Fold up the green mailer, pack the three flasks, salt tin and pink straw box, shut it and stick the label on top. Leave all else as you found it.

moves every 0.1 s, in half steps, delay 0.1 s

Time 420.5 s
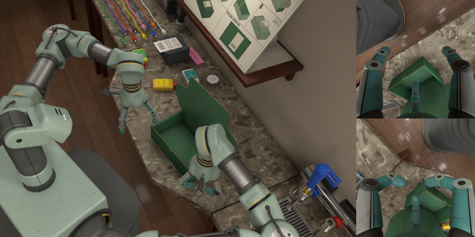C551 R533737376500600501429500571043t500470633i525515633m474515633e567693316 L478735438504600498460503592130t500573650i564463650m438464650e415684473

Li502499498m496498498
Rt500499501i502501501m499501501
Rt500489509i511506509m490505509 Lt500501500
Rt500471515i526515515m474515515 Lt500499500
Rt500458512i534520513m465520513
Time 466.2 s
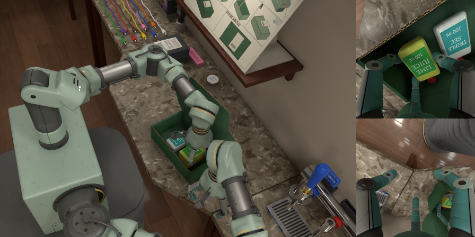C551 R541737363501600500460500591087t500448647i545526647m456526647e550693296 L533760419500600500441500581066t500548647i532480646m468481646e491701475

R536498417 L493442502t500503500i503499500m497499500
R538498414 L467426517t500503500i504499500m496499500
R537496416 L435426537501502498500t500507500i512495500m489494500
R532496425 L406436559501504498500t500505500m489494501
R530496434497500500500 L393446577503506497500t500501500i509495501
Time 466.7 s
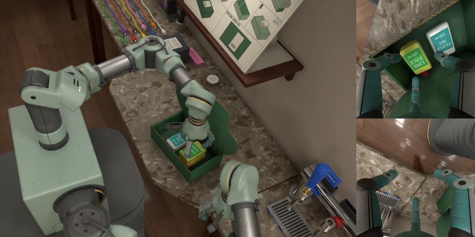C551 R549737347500600501460499592087t500448647i545526647m456526647e543692280 L528750422501600500442500581080t500554647i539477646m461477646e489695479

R525498443 L393458593503506500500m495498500
R522498453 L401464605503506500500t500498500
R513498469 L409470614i501500500
L415472619502504501500
R500496494 L420474623502504501500
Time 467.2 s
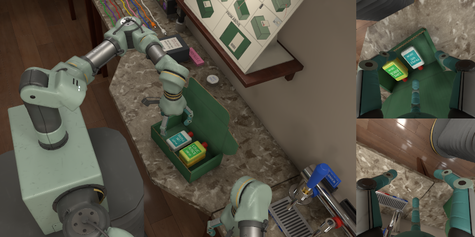C551 R553737337500600500460500592087t500448647i545526647m456526647e538691270 L508742442502600501445500583090t500554647i545473647m454474647e469689496

L422474623503504500500
L428476617
L434478606503504500500
R498498499 L441480594
L449484582
